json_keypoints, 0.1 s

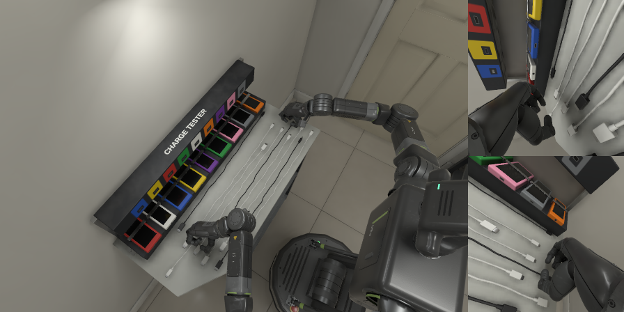R 464 -430 28, -1 0 -100, 98 -21 -1, 5, tips 17 32 106, 18 61 108, 6 43 74, -10 40 66, -21 39 60. L 556 217 50, 7 70 -71, -99 10 0, 11, tips 17 -29 107, 17 -65 108, 6 -43 74, -10 -40 66, -21 -39 60. Base. Camera 347 313 1049, 22 -42 -88, -89 -45 -1
{"right": {"points": [465.1, -429.7, 148.0, 451.5, -427.4, 28.2, 475.7, -432.7, 27.9], "thumb": [17.5, 32.4, 106.5], "index": [18.4, 61.1, 108.2], "middle": [6.2, 43.3, 74.1], "ring": [-10.0, 40.2, 66.3], "little": [-21.5, 39.2, 60.0]}, "left": {"points": [547.1, 132.1, 134.7, 540.4, 218.3, 50.0, 571.2, 215.1, 50.0], "thumb": [17.4, -28.6, 106.6], "index": [17.4, -65.5, 107.6], "middle": [6.3, -43.5, 74.3], "ring": [-9.9, -40.2, 65.9], "little": [-20.9, -39.2, 59.6]}, "base": [0.0, 0.0, 0.000]}

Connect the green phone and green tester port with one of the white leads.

{"right": {"points": [476.3, -406.5, 151.5, 463.1, -403.6, 31.6, 488.1, -407.8, 31.4], "index": [18.3, 61.2, 108.3], "middle": [5.6, 43.3, 74.1], "ring": [-10.0, 40.2, 66.4], "little": [-21.0, 39.2, 60.5]}, "left": {"points": [546.9, 132.0, 134.2, 539.9, 218.2, 49.5, 571.1, 215.0, 49.5], "thumb": [17.3, -27.7, 105.9], "index": [17.5, -66.0, 107.9], "middle": [6.2, -43.5, 75.2], "ring": [-9.4, -40.2, 66.0], "little": [-20.6, -39.2, 59.8]}}
